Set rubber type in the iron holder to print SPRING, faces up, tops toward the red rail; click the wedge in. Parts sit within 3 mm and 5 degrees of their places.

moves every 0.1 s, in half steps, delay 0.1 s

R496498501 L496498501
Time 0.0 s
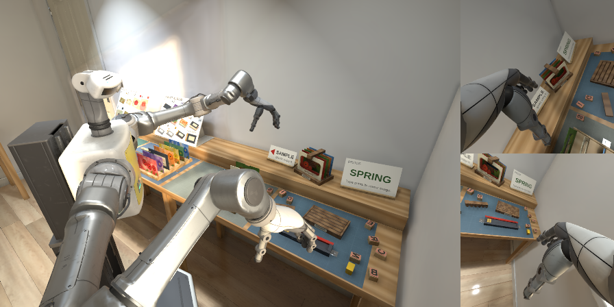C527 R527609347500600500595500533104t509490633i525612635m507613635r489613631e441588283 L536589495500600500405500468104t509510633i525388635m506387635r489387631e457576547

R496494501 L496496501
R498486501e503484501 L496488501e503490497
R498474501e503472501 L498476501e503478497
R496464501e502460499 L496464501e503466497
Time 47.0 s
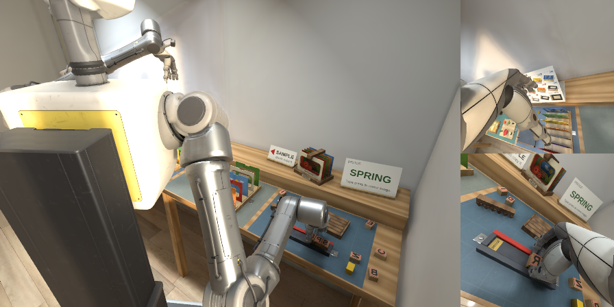C527 R571663406500600503562497579026t514526634i526567636m507569635r489547560e500612317 L426541541500600500490500401104t509510633i525388635m506387635r489387631e346528491

Rt502527492
Rt502527492
Rt502526493
Rt502526493
Rt502520495i498488496m500492497
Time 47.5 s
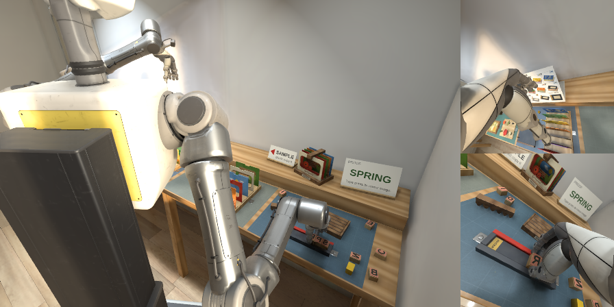C527 R571663406500600504562497579026t515526634i526568636m507569635r489547560e500612317 L426541541500600500490500401104t509510633i525388635m506387635r489387631e346528491

R497504499t500507499i499496499m500497499
R497502499t500499500i500501500m500501500
hold
Rt500499500i500501500m500501500
R499500496t500499500
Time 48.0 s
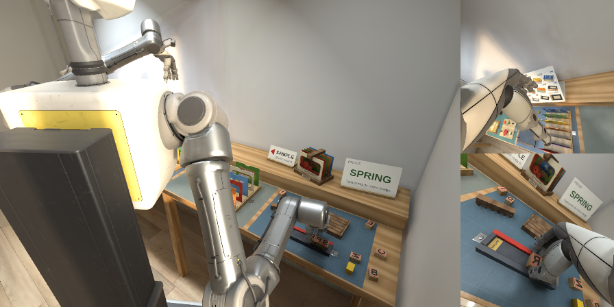C527 R571663406500600504562497579029t514525634i526570636m507570636r489547560e500612317 L426541541500600500490500401104t509510633i525388635m506387635r489387631e346528491

Rt500497500i500503500m500503500
R497498499t499494499i500508499m500508499r500499503
R497496499t498490499i500512499m500511499r500497506
R497490499t499491500i500510500m500509500r500497507
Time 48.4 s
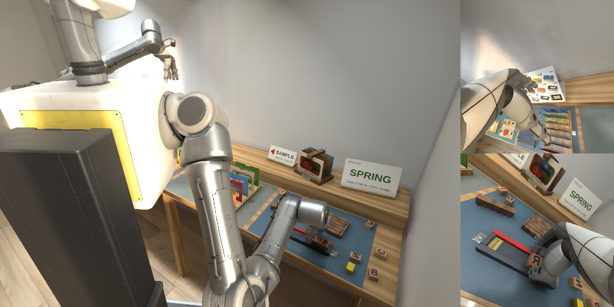C527 R571663406500600504562497578036t514522634i526573636m507574635r489547561e500612317 L426541541500600500490500401104t509510633i525388635m506387635r489387631e346528491

R498482501500498500500t500498500r500498507
R494470517499490498500t500502501
R488460537496480495500t501504501r500500503
R481466567495464491500
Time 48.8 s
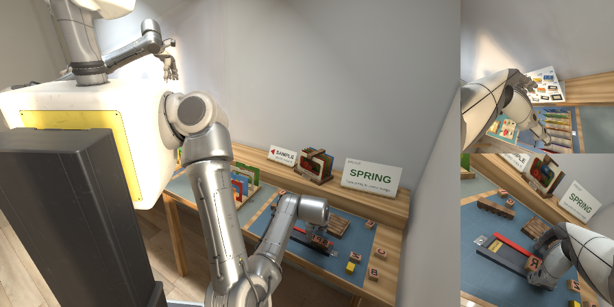C527 R571659407500600504559497580051t513516634i526583636m507583635r489543570e502611317 L426540541500600500490500401104t509510633i525388635m506387635r489387631e346528491

R475480595495448487500
R468490617496436484500
R467496626496430484500e611490566
R464498630498426484500e612486579
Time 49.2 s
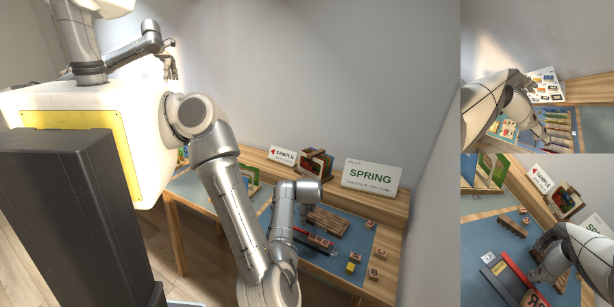C527 R566655426509600501528497596048t513518634i526583636m507583635r489544571e519609323 L426541541500600500490500401104t509510633i525388635m506387635r489387631e346528491

R463498628502426482500
R465496625506428483500
R467496620507432484500
R472496605508440486500
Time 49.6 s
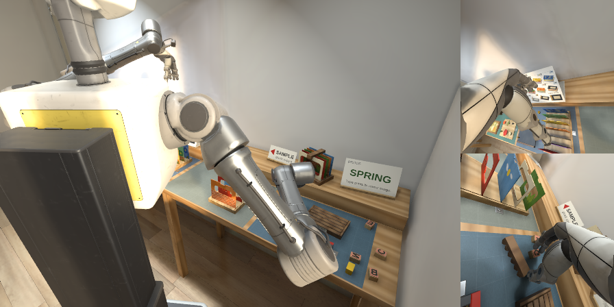C527 R559655458521597510468497595048t513519634i526583636m507583635r489544571e547603346 L426541541500600500490500401104t509510633i525388635m506387635r489387631e346528491

R477496584509450490500e555476582
R484496553507468495500
R491496527504484499500
R495496508
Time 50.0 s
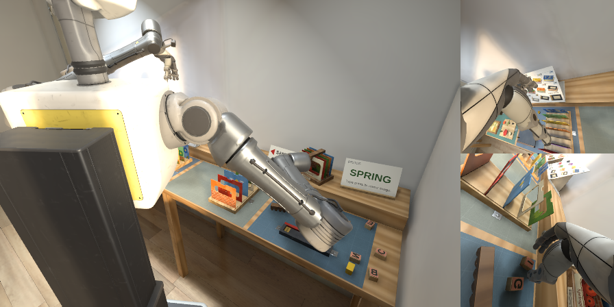C527 R555655474523595520441498581048t513519634i526583636m507583635r489544571e555600358 L427541541500600500490500401104t509510633i525388635m506387635r489387631e346528491

R496498501503498501500
hold
hold
hold
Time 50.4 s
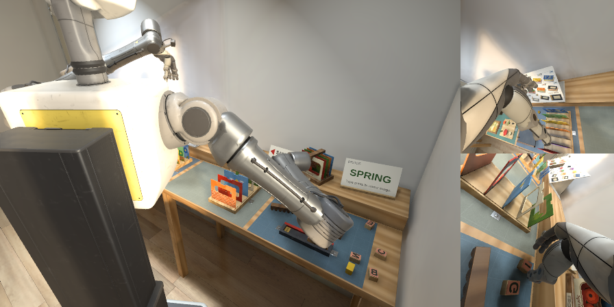C527 R555654475522595521439496580048t513519634i526583636m507583635r489544571e555600359 L426540541500600500490500401104t509510633i525388635m506387635r489387631e346528491

hold
hold
R500510500t501504500i500495500m500496500
R503524503499498498500t501505500i500494500m500495500
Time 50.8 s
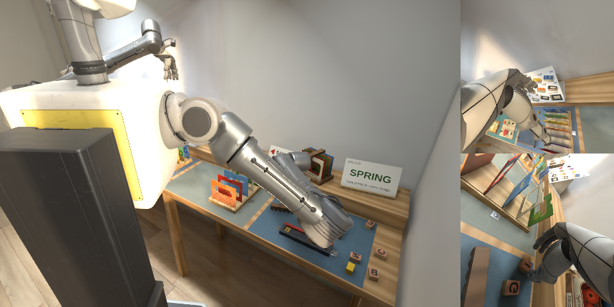C527 R555655475522595521440496580048t513519634i526583636m507583635r489544571e555600359 L426541541500600500490500401104t509510633i525388635m506387635r489387631e346528491

R506532504t501505500i500494500m500495500
R507536506500498500500t501505500i500494500m500495500
R507534506t501504500i500494500m500495500
R506528504t501505500i500493500m500495500
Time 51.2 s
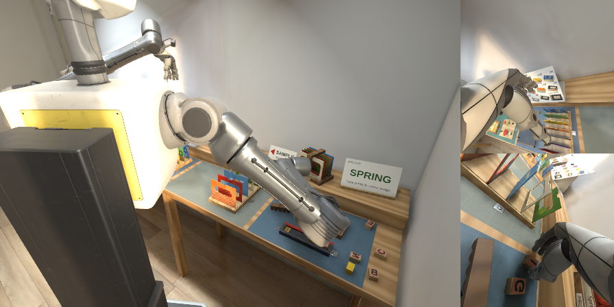C527 R556663476522595521438497579034t514525634i526575636m507576635r489544571e555601361 L426541541500600500490500401104t509510633i525388635m506387635r489387631e346528491

R503518503t501505500i500493500m500495500
R500508500t501505500i500493500m500495500
Rt501505500i500493500m500495500
R497500499t500500499i500498500m500495500
